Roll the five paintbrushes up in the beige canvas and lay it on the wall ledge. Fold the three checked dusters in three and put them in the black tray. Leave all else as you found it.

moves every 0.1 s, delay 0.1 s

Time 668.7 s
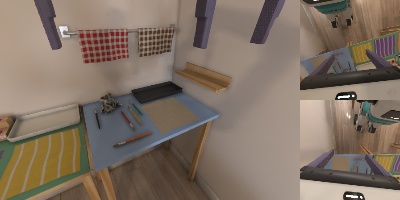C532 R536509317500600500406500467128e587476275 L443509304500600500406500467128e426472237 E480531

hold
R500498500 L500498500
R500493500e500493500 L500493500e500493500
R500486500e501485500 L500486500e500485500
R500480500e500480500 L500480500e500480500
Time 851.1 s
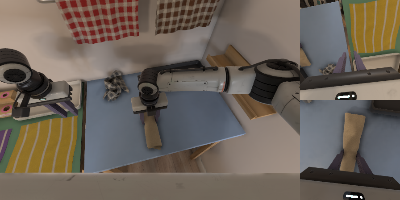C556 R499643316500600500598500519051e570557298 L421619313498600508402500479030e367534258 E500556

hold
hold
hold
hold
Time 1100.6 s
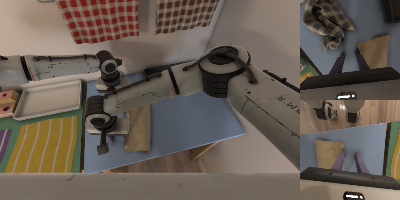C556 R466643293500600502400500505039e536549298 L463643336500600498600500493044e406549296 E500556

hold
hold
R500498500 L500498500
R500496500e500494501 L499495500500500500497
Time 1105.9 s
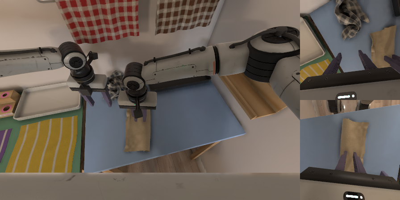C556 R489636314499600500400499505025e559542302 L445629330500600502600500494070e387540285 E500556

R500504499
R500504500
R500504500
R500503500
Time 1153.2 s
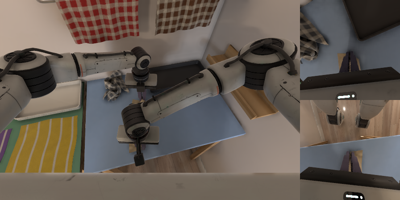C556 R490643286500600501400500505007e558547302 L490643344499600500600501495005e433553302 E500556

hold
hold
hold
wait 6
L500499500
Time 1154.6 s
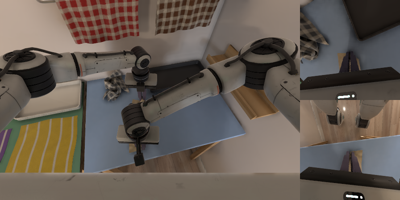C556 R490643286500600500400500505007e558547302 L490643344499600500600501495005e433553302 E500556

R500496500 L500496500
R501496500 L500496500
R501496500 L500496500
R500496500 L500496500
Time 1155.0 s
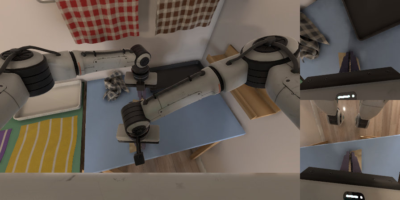C556 R490641286500600501400500505007e558546302 L490641344499600500600501495005e432552302 E500556

R500496500 L500496500
R500496500 L500496500
R500496500e499493501 L500496500
R500496500e499494501 L500496500
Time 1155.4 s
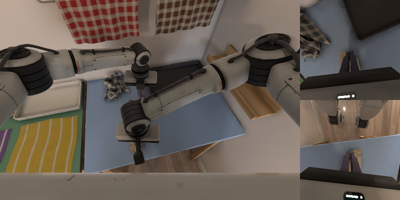C556 R490639286500600500400500505007e559545302 L490639344499600500600501495005e432551302 E500556

R500496500 L500496500
R500496500 L501496500
R500497500 L501496500
R500498500
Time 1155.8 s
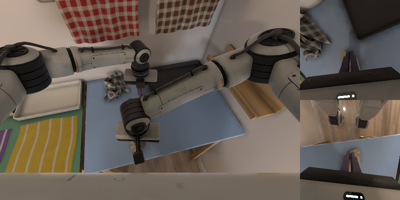C556 R490637286500600501400500505007e558543302 L491637344499600500600501495005e432550302 E500556

L499499500
R500499500
hold
hold
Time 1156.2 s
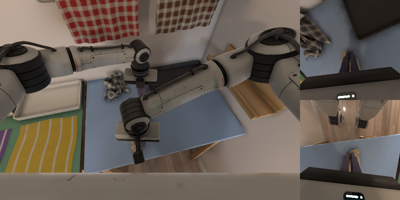C556 R490637286500600500400500505007e559542302 L490637344499600500600501495005e431550302 E500556

hold
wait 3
R500500499
hold
hold
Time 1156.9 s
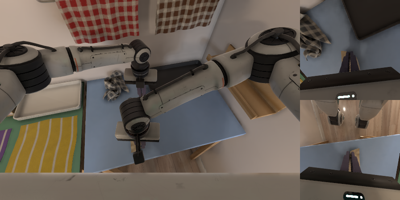C556 R490637286500600500400500505007e558542302 L490637344499600500600501495005e431550302 E500556

hold
R501499500 L501499500500500499500
R502498500500500499500 L502498500
R505497501500499498500 L504497501500499498500
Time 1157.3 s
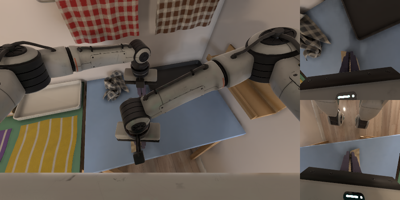C556 R491636286500600500400500505007e559542302 L491636344500600500600500495005e431550302 E500556

R508495501500499497500 L506495502500498497500
R510494502500499497500 L507494502500498497500
R511493502500498496500 L508493502500499496500
R512494502500498496500 L509493502500499496500
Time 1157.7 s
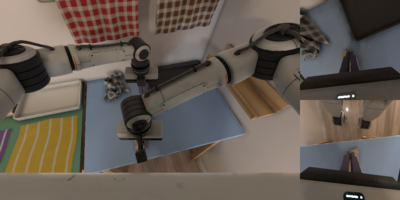C556 R494634286505600500400505503007e559541303 L493634344504600500600496497005e431550302 E500556

R512495502500499496500 L508494502500498496500
R512496502500499495500 L509495502500498496500
R512496502500499495500 L510497502500499495500
R512497503501499495500 L511498502501499495500
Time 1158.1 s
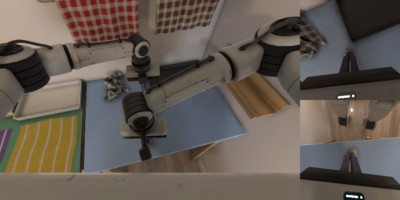C556 R500632287511599501401511501007e560538303 L497632345510599500599490499005e430550302 E500556

R513498503501499495500 L510498503501499495500
R513498502500499495500 L510498502500499495500
R513498502500499495500 L511498502500499495500e501499500
R513498503500499495500 L511498503501499495500
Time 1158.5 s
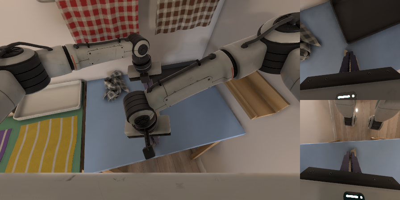C556 R505631288518598501402518500007e561537303 L502631346518598501598482501005e430551302 E500556

R513498503500499495500 L511497503501499495500
R513498503501499495500 L510498502500499495500
R513498503501499495500 L511498502500499495500
R512498502500499495500 L511498503501499495500
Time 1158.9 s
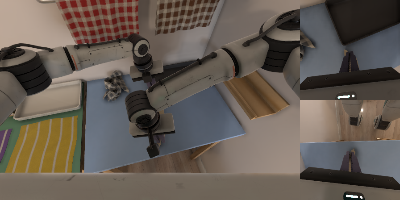C556 R511631289526597503403526498007e561535303 L507630347525597502597475502005e431552302 E500556

R512498502500499495500 L511498503501499495500
R511498502501499495500e498495501 L509498502500499496500
R510499502501499496500e497494500 L508499501500500496500
R507499502500500497500 L506499501
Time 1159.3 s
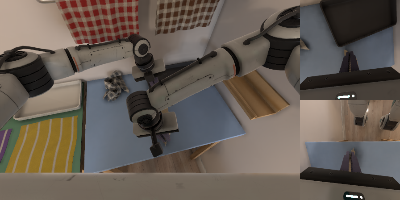C556 R516630290532595503405532497007e561534303 L511630348531595503595469503005e431553301 E500556

R504499501 L503499501500499498500
R502500500500500499500 L502499501
L501500500500500500500
hold
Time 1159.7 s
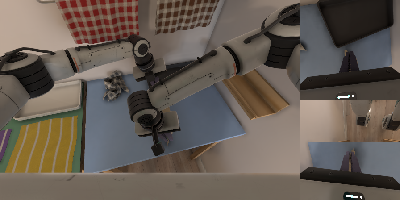C556 R518630290535594503406535497007e560533303 L513629349534594503594466504005e431554301 E500556

hold
hold
hold
hold
hold
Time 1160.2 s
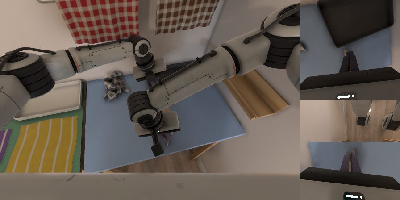C556 R518630290535594503406535497007e560533303 L513629348533594503594467503005e431554301 E500556

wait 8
L500501500
R500501500
R500503500 L500503500
R500504500 L500505500
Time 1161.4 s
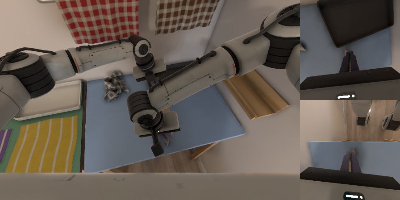C556 R518630290535594503406535497007e560533303 L513630349533594503594466503005e431554301 E500556

R500505500 L499506500
R500506500500499501500 L499506500
R499506501 L499506500
R499505500 L499506499
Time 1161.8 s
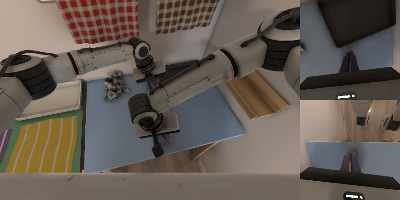C556 R518632290534594504406534496007e560535303 L512632349533594503594466504005e432555301 E500556

R497504499 L497505499
R496503499 L496503499
R495503499 L496502499
R495502499 L495502499
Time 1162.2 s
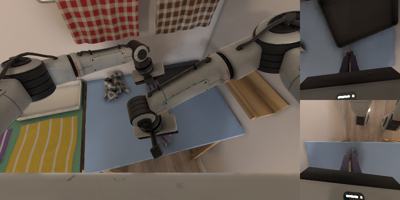C556 R517634290534594504406534496007e559536303 L511634348533594503594466503005e431556301 E500556

R494502499 L494503499500500501500
R494502499 L494503499
R494503498500500501500 L494503498
R493503498 L493503498500500501500
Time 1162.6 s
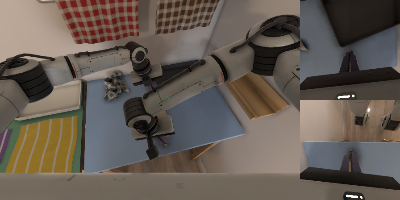C556 R514635290534594504406534496007e557537303 L509636348533595503594467503005e429557300 E500556

R492503499500500501500 L493503498
R493503499500500502500 L493503499500500502500
R493503499500500502500 L492503499
R493503499500500502500 L493503499500500502500
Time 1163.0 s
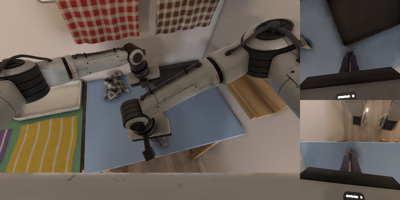C556 R511637289532595503405532496007e555539303 L506637347530595503595469503005e427557300 E500556

R492504498500500503500 L492503498499500503500
R493504498500500504500 L493503498499500504500
R493503498499500504500 L493503499500500504500e502495502
R493503499499500505500 L493503499500500505500
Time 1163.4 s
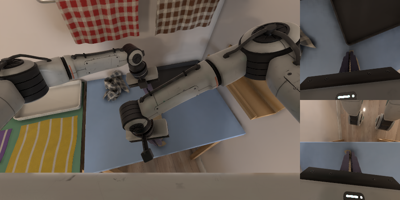C556 R508638288527596503404527496007e555540302 L502638346526597502597474504005e427557300 E500556

R493503499500500505500 L493503499499500505500
R493503498500500505500 L493503498499500505500
R493503499499500505500 L492503498500500505500
R492502499499500505500 L493503499500500505500
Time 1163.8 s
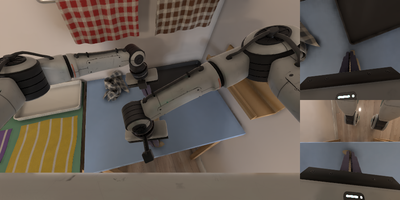C556 R504640288520598502402520496007e557542302 L499640346519598502598481504005e428555301 E500556

R493502499500500505500 L493502499499500505500
R493502498500500505500 L493502499499500505500
R494502498499500505500 L494502499500500505500
R494502499499500506500 L494502499500500506500
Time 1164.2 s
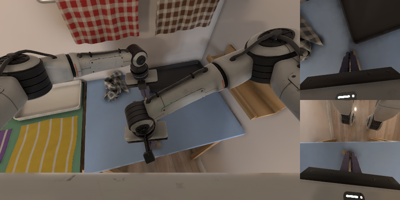C556 R501641287513599502401513496007e559543302 L496641345511599501599489504005e430554301 E500556

R494502499499500506500 L494502499499500506500
R494502499500500506500e506499500 L494502498499500505500
R495502499500500505500 L495501498499500505500
R496501499499500504500 L495501499500500505500
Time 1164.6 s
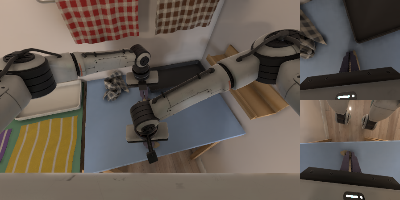C556 R499641287504600501400504496007e562543302 L493642345503600500600497504005e433554301 E500556

R497501499499500503500 L497501499500500503500
R498501499500500502500 L499501499
L499501500500500501500
hold
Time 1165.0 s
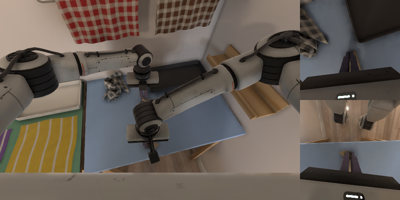C556 R497642286500600501400500496007e564544302 L492642344499600500600501504005e434553302 E500556

hold
hold
R500498501500500499500 L500498500500500499500
R501496501500500498500 L500496500501500498500
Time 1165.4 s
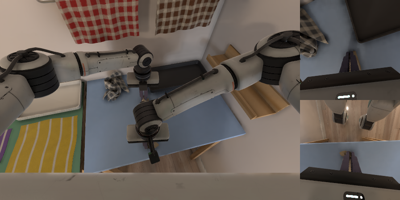C556 R498642286500600501400500496007e565544302 L492642344499600500600501504005e435553302 E500556

R501493500500499496500 L499492500502499497500
R501489500501499495500 L499488499502499495500
R502486500501499494500 L500485499503499493500
R503485501501498492500 L500484499503498493500e477490498
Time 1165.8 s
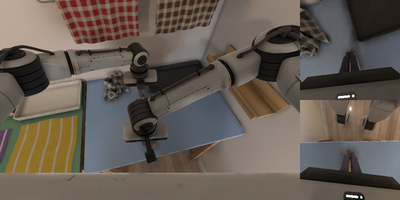C556 R498638287506600501400506495007e562542302 L492638344505600503600495505005e429552302 E500556

R504485502501498492500 L501485500503498493500
R506486502501499493500 L503486500503498493500
R510488502501499493500 L507488501504498494500
R514490502501498493500 L510490502504497494500
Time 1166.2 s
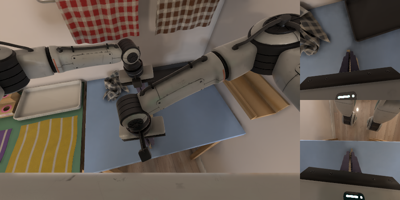C556 R500631287517598503402517492007e557537303 L493631344515598509598484507005e420549301 E500556

R517492503501497493500 L513492503503497494500
R519493503501498494500 L514493503503497494500
R519494504501498494500 L515494502503497495500
R520494505501498494500 L516494503503498495500
